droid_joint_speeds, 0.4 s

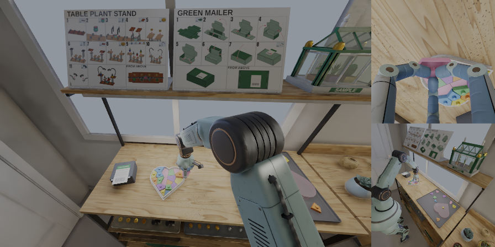R joints -27 37 94 -4 45 -91, 476 240 83, 0 -1 -100, -51 86 -1, 9, tips 0 -13 132, 11 6 131, -10 6 131. Torso joints 313. Base. Camera 57 215 722, 81 5 -58, 6 -100 0

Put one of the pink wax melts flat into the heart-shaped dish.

[-0.32, 0.50, -0.88, 0.00, 0.40, -0.88, 1.00, 0.000, 0.000, 0.000, 0.000, 0.000, 0.000, 0.000, 0.000, 0.000, 0.000, 0.000, 0.000, 0.000]
